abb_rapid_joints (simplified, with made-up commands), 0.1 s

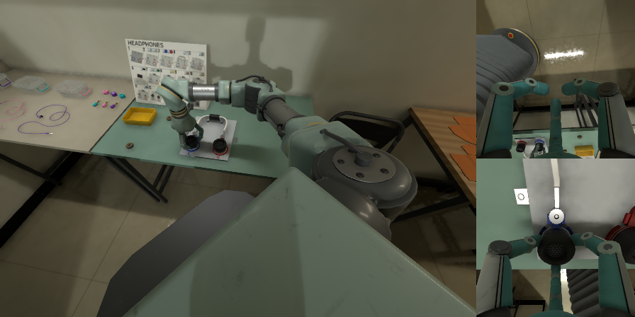R joints 73 31 -78 81 -141 110 3, 566 -192 45, 0 0 -100, -99 -16 0, 50, tips 0 -32 145, 29 18 145, -28 17 145. L joints 75 80 -60 134 -127 128 73, 315 370 199, 0 0 -100, 43 91 0, 22, tips 0 19 133, 17 -10 132, -17 -9 133. Torso joints 358. Base. Head -41 55. Camera 80 -46 581, 42 -37 -82, -66 -75 0
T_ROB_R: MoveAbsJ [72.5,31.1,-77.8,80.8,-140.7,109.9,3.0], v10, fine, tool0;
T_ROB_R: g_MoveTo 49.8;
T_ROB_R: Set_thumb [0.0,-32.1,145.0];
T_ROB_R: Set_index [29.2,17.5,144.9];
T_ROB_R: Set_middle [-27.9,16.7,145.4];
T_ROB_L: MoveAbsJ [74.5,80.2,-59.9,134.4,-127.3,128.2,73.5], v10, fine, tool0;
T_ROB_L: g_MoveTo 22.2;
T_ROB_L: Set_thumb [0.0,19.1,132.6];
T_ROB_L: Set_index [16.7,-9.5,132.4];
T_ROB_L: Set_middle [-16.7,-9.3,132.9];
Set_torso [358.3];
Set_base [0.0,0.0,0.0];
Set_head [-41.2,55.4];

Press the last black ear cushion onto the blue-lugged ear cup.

T_ROB_R: MoveAbsJ [72.5,31.2,-77.9,80.9,-140.8,109.9,3.1], v10, fine, tool0;
T_ROB_R: g_MoveTo 26.6;
T_ROB_R: Set_thumb [0.0,-31.2,145.0];
T_ROB_R: Set_index [28.2,17.4,144.9];
T_ROB_R: Set_middle [-26.9,16.6,145.4];
T_ROB_L: MoveAbsJ [74.5,80.3,-59.9,134.5,-127.2,128.1,73.5], v10, fine, tool0;
T_ROB_L: g_MoveTo 22.4;
T_ROB_L: Set_thumb [0.0,18.1,132.7];
T_ROB_L: Set_index [16.8,-9.6,132.4];
T_ROB_L: Set_middle [-16.4,-9.1,132.8];
Set_base [-0.1,-0.3,0.0];
Set_head [-41.0,55.4];
